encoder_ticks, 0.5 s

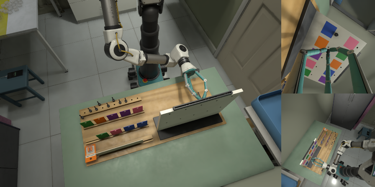R joints 44 6 -113 82 -47 -89 115, 546 164 133, 99 14 -2, 2 1 100, 10, tips 0 -11 199, 10 6 199, -11 6 199. Torso joints 456. Base. Camera 851 -149 889, -44 3 -90, 13 99 -4
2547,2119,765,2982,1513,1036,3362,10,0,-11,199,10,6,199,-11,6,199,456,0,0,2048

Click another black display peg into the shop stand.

2552,2111,769,2950,1506,1055,3383,0,0,-1,195,-3,-3,193,3,-2,194,456,0,0,2048
